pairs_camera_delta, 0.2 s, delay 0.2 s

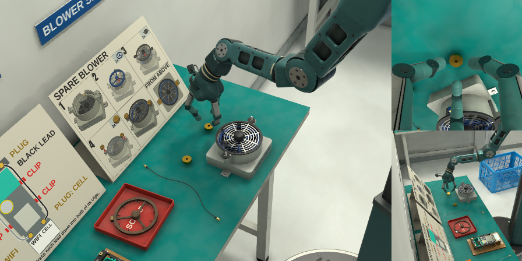R 38 -43 1492, 7 71 70, 100 -3 -7, 40, tips 0 -28 153, 25 14 152, -24 14 153. Camera 1076, -7 -71 -70

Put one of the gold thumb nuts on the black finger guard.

position x=+1 y=+10 z=+11 rotation rx=+0.3 ry=-0.2 rz=+0.2 grip=+1 thumb thumb_x=+0 thumb_y=-1 thumb_z=+0 index index_x=+0 index_y=+0 index_z=+1 middle middle_x=+0 middle_y=+0 middle_z=+0
